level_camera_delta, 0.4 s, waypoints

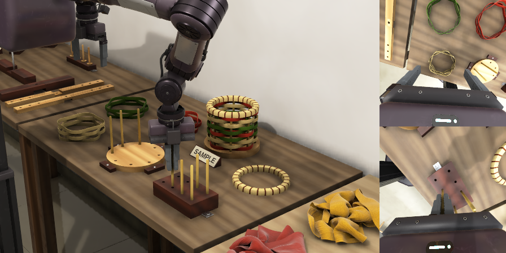R -49 715 1446, 1 100 0, 99 -1 17, 6. L -321 584 1940, 0 100 0, 80 0 -60, 110. Base. Camera 821, 0 39 92, 100 1 0

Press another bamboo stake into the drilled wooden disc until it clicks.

R489455551500500500494 L500500500
